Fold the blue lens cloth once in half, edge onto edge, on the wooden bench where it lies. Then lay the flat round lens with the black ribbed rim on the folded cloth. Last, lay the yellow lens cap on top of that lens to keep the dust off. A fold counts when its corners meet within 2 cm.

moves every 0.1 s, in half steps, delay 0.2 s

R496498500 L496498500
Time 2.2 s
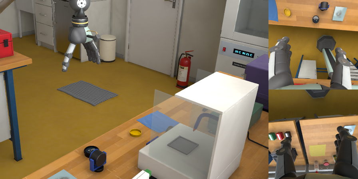C525 R368627429500600500564500577126t500425645i523574647m500574647r477574647e295536420 L451607536500600500436500423126t500576645i523426647m500426647r477426647e398527590

hold
L500496502498498498500
L508494505496494496500
L514494507496488494500
L519492511495484492500
L527490514491480489500
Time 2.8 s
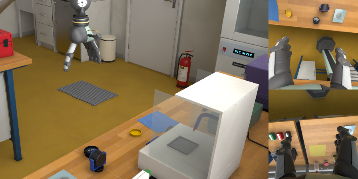C525 R368627429500600500564500577126t500425645i523574647m500574647r477574647e295536420 L453607536502600498439500421126t500576645i523426647m500426647r477426647e398527591

L533488516487476489500
L539486521485470487500
R498500502 L544482523483464485500e495512536
L548480526479460484500e495514540
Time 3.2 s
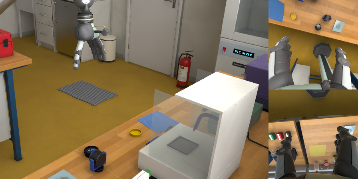C525 R368627429500600500564500577126t500425645i523574647m500574647r477574647e295536420 L460605539510599491453497412126t500576645i523426647m500426647r477426647e398529597

L552480528477458484500e497522544
L558478530473454482500e497528548
L562476535467448482500e496534554
L564476537463444485500e496540554
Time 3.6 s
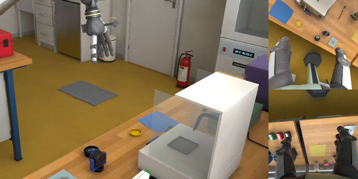C525 R368628429500600500564500577126t500425645i523574647m500574647r477574647e296536420 L472601545525595481481485403126t500576645i523426647m500426647r477426647e397533607

R496498500 L565474541457442485500e496544554
L567474545453438487500e494550554
L567474549449436488500e494558552
L566474551443432490500e496568550
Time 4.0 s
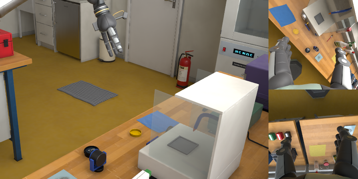C525 R368627429500600500564500577126t500425645i523574647m500574647r477574647e295536420 L488596553546583469518457411126t500576645i523426647m500426647r477426647e395542619

L564476553436432491500e497572546
L562480555430432493500e495576542
L560484558424430495500e498582534
L556488558420432496500e496584528
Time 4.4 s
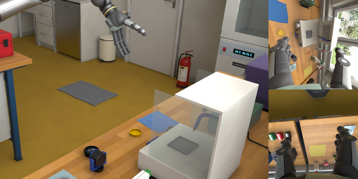C525 R368627429500600500564500577126t500425645i523574647m500574647r477574647e295536420 L504590564567564464550424458126t500576645i523426647m500426647r477426647e394556630

L552496558416432498500
L546502553412434500500
L540510551406436501500
L535516547402436503500e507592490
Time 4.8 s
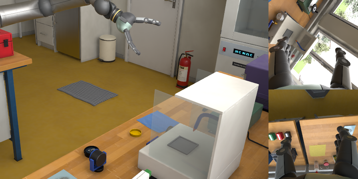C525 R368627429500600500564500577126t500425645i523574647m500574647r477574647e295536420 L517589577585543470552422535126t500576645i523426647m500426647r477426647e394575637

L529528540400438503500e510594479
L522534528398440503500e510594469
L517542519395442504500e513590459
L512548505395442504500e516588447
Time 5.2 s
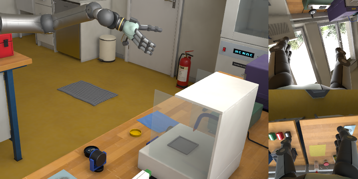C525 R368627429500600500564500577126t500425645i523574647m500574647r477574647e295536420 L526593588595529487521475594126t500576645i523426647m500426647r477426647e395595635

L507552492397444505500e516582439
L501550482398444503500e517572433
L497546480400444503500e517562429
L493540483404444503500e517548431
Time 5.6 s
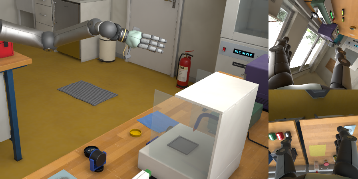C525 R368627429500600500564500577126t500425645i523574647m500574647r477574647e295536420 L529605589595530505480551584126t500576645i523426647m500426647r477426647e398614625

L491534489404442501500e515538433
L490528499408440499500e514528439
L489522511412438498500e514516449
L488520523416438496500e515508457
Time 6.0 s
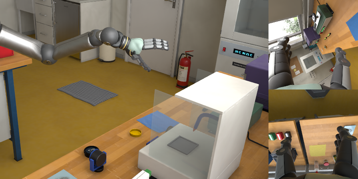C525 R368627429500600500564500577126t500425645i523574647m500574647r477574647e295536420 L528614586589542518456589514126t500576645i523426647m500426647r477426647e401626610

L486520531420436496500e513502463
L483520535424436497500e514498467
L481520537430436497500e514494473
L479520537434436497500e512494477
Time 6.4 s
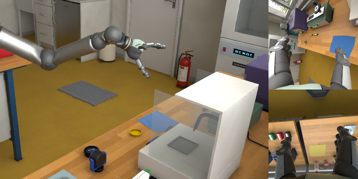C525 R368627429500600500564500577126t500425645i523574647m500574647r477574647e295536420 L526620592579555528468575441126t500576645i523426647m500426647r477426647e403629600

L479520535440438496500e511492481
L478522530444442496500e509492487
L476520526448444496500e509490485
L476520522454448499500e509490485
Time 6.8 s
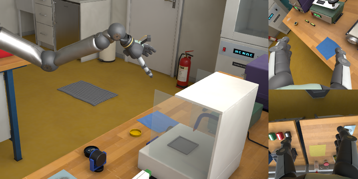C525 R368627429500600500564500577126t500425645i523574647m500574647r477574647e295536420 L522626599566568531507536407126t500576645i523426647m500426647r477426647e405629595

L479518517460454499500e511490489
L481516513464458499500e509490491
L481514511468462500500e509490491
L483512509472466500500e507492492
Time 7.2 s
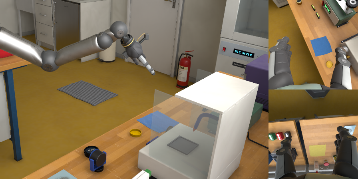C525 R368628429500600500564500577126t500425645i523574647m500574647r477574647e295536420 L518631604556578529542503409126t500576645i523426647m500426647r477426647e406628593

L484510505476472500500
L488508501482478501500
L490506501488484501500
L492502499492490501500
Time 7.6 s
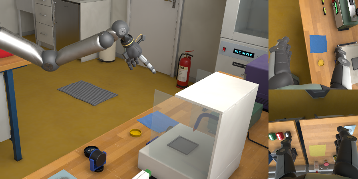C525 R368627429500600500564500577126t500425645i523574647m500574647r477574647e295536420 L515634605549584524562486423126t500576645i523426647m500426647r477426647e407627591

L494498500496494500500
hold
hold
hold
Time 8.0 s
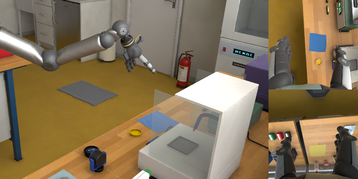C525 R368627429500600500564500577126t500425645i523574647m500574647r477574647e295536420 L514635605547585523568482429126t500576645i523426647m500426647r477426647e407626591

hold
L496496500
L492494499
hold
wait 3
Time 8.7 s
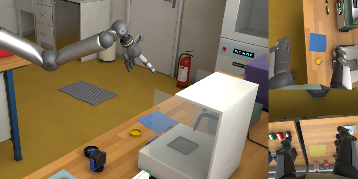C525 R368627429500600500564500577126t500425645i523574647m500574647r477574647e295536420 L514635605547585524568483428126t500576645i523426647m500426647r477426647e407627591

R496506500e506510502 L496504500e504504496
R496518500e506522502 L496516500e504516496
R496532500e506534502 L498530500e502530498
R498542500e506542500 L498540500e502538498
R498550500e508550499 L496548498e500542496
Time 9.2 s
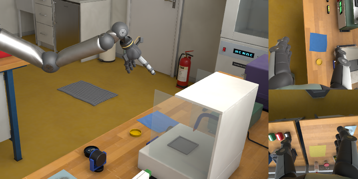C525 R368630429500600500564500577126t500425645i523574647m500574647r477574647e295538420 L514638605547585524568483428126t500576645i523426647m500426647r477426647e407628591

R496548500e506548498 L496546498e500542496
R496542500e504544500 L496542500500500500500e502540498
R496538500e504542502 L496538502e502538498
R496538500e506544502 L496538502e502538498
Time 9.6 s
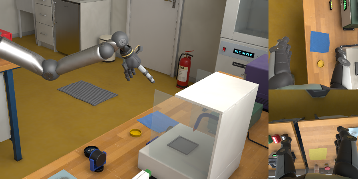C525 R368641429499600500564500577126t500425645i523574647m500574647r477574647e296547420 L514648605547585524568483428126t500576645i523426647m500426647r477426647e407638591

R498538500e504542502 L496534500e502538498
R498538500e506542502 L498534500e502538498
R498538500e504542502 L498536500e502538498
R496540500e504544500 L496540500e502538496
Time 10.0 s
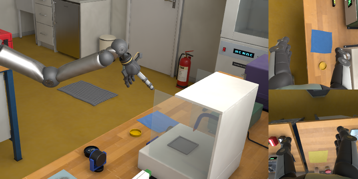C525 R368650429500600500564500577126t500425645i523574647m500574647r477574647e296556420 L514657605547585524568483428126t500576645i523426647m500426647r477426647e407647591

R496540500e504542500 L496538500e502538496
R496538500e504542502 L496536500e502536496
R498536500e504542502 L496534500e502536498
R498538500e506542502 L496536500e502538498
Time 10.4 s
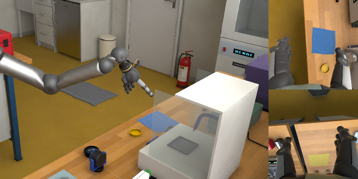C525 R368659429500600500564500577126t500425645i523574647m500574647r477574647e296565420 L514666605547585523568483428126t500576645i523426647m500426647r477426647e407656591

R496534500e504540504 L498532500e504536498
R496524500e502532504 L498522500e506530498
L496508500
hold
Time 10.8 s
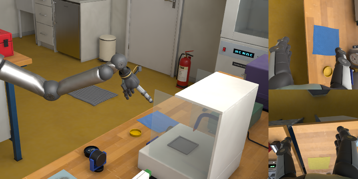C525 R368667429500600500564500577126t500425645i523574647m500574647r477574647e296574420 L514674605547585524568483428126t500576645i523426647m500426647r477426647e407664591

R496500502
hold
hold
L498502500t500499500i500501500m500501500r500501500
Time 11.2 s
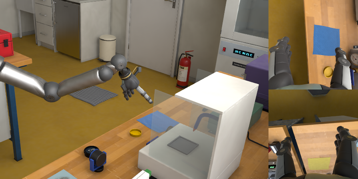C525 R368667429500600500564500577126t500425645i523574647m500574647r477574647e295575420 L514674605547585524568483428126t500576645i523426647m500426647r477426647e407666591

L498508500t500495500i500505500m500505500r500505500
L500516500t500492500i500508500m500508500r500508500
L500522500498500502500t500490500i500510500m500510500r500510500
L502528500t500490500i500510500m500510500r500510500
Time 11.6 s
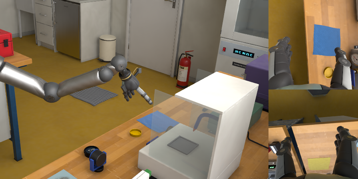C525 R368667429500600500564500577126t500425645i523574647m500574647r477574647e295575420 L514676605547585523568483428126t500573645i523429647m500429647r477429647e407667591

L502530500t500491500i500511500m500511500r500511500
L502532500t500493500i500511500m500511500r500511500
L502534500498500502500t500494500i500511500m500511500r500511500
L502534500t500494500i500504500m500504500r500504500
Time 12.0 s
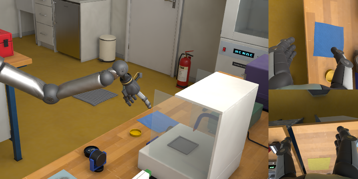C525 R368667429500600500564500577126t500425645i523574647m500574647r477574647e295575420 L515683605546586523568483429102t500562646i523442647m500442647r477442647e407668589

L502530500t500493500i500504500m500504500r500504500
L500530500t500496500i500500499m500500499r500500499
L500524500500500500500t500495501i500506500m500506500r500506500
L500516500t500501499i500501500m500501500r500501500
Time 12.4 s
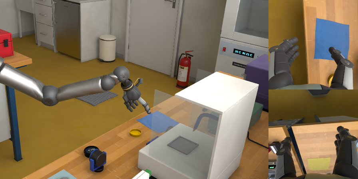C525 R368667429500600500564500577126t500425645i523574647m500574647r477574647e295575420 L516690605545587522568483429088t500555646i523449647m500449647r477449647e406670587

L500508500t500498499
L498502500t500497499i500501500m500501500r500501500
Lt500483499i500508500m500508500r500508500
Lt500499500i500499500m500499500r500499500
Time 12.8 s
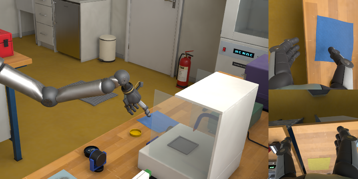C525 R368667429500600500564500577126t500425645i523574647m500574647r477574647e295575420 L517694605545587522568483429084t500553645i523451647m500451647r477451647e405671586

Lt500501500i500498500m500498500r500498500
L498498500t500505500
L500500500498500500500t500506500i500495500m500495500r500495500
L502502500t500507500i500493500m500493500r500493500
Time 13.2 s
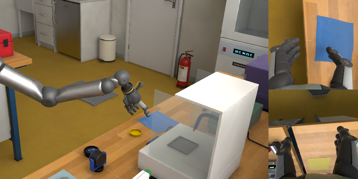C525 R368667429500600500564500577126t500425645i523574647m500574647r477574647e295575420 L517694606545587522568483429079t500549645i523452647m500452647r477452647e405671586

L504504500
L504504500
L502502500i500498500m500498500r500498500
L502502500
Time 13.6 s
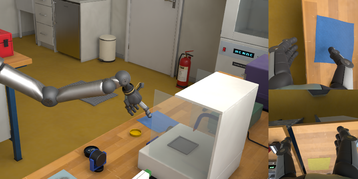C525 R368667429500600500564500577126t500425645i523574647m500574647r477574647e295575420 L518696606545587521568482429091t500555645i523446647m500446647r477446647e406670586

L502504500
L498508500
L496510500
L496508500
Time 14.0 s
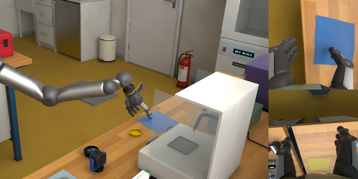C525 R368667429500600500564500577126t500425645i523574647m500574647r477574647e295575420 L519697606545587521568482429093t500556645i523445647m500445647r477445647e407669585

L498508500
L498508500
L496508500
L496508500t500501500
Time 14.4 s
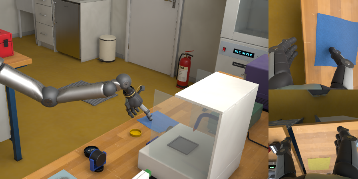C525 R368667429500600500564500577126t500425645i523574647m500574647r477574647e295575420 L519700606544587521568482429093t500556645i523445647m500445647r477445647e406670585

L498496500
hold
hold
hold
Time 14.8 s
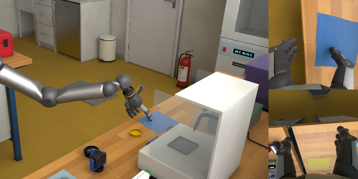C525 R368667429500600500564500577126t500425645i523574647m500574647r477574647e296575420 L519700606545587521568482429094t500557645i523445647m500445647r477445647e406670585

hold
hold
L494498500
L490498499
L484498501
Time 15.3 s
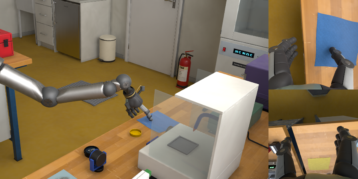C525 R368667429500600500564500577126t500425645i523574647m500574647r477574647e295575420 L519700606545587521568482429095t500558645i523445647m500445647r477445647e406670585

L478500502
L472500504t500499500
L468498504
L466500504
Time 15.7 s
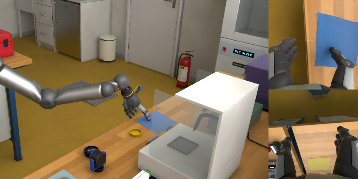C525 R368667429500600500564500577126t500425645i523574647m500574647r477574647e295575420 L516700606545587521568482429095t500558645i523445647m500445647r477445647e404673585

L466500504
L466500504t500498500
L466500506
L466500506
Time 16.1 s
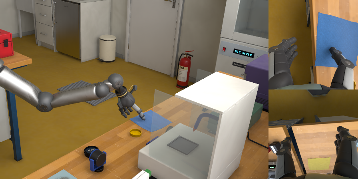C525 R368667429500600500564500577126t500425645i523574647m500574647r477574647e295575420 L509700607545587521568482429095t500558645i523445647m500445647r477445647e399679588

L468500504t500498500
L472500502t500497500
L480500503
L488500501
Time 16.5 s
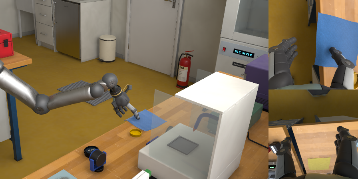C525 R368667429500600500564500577126t500425645i523574647m500574647r477574647e296575420 L502700608545587521568482429095t500558645i523445647m500445647r477445647e394683590

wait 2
L498500500
L498496500500500500500
hold
L500494504
L501494512496500498500
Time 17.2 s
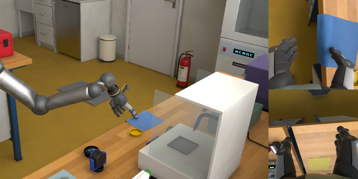C525 R368667429500600500564500577126t500425645i523574647m500574647r477574647e296576420 L500700608545587521568481429093t500556645i523445647m500445647r477445647e393685591

L505494520491502491500t500500501
L506498525485502487500t500501500
L506500527483502485500t500499500i500502500m500502500r500502500
L507504521483504483500t500495500i500505500m500505500r500505500
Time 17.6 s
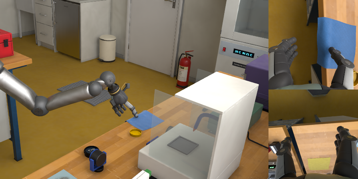C525 R368667429500600500564500577126t500425645i523574647m500574647r477574647e296576420 L501700612549586516567475430093t500556645i523445647m500445647r477445647e393685589

L505504512485504483500t500491500i500508500m500508500r500508500
L504504504485504485500t500489500i500511500m500511500r500511500
L504502498485502487500i500511500m500511500r500511500
L504502496487502487500t500494500i500511500m500511500r500511500
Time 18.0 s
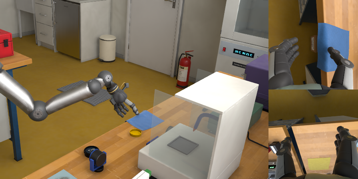C525 R368667429500600500564500577126t500425645i523574647m500574647r477574647e296575420 L503701615559581504561459432083t500551645i523450647m500450647r477451647e393686579

L502500496487504487500t500495500i500511500m500511500r500511500
L502500496485504487500t500494500i500512500m500512500r500512500
L504502496485504487500t500493500i500505500m500505500r500505500
L504502496487504487500t500491500i500505500m500505500r500505500
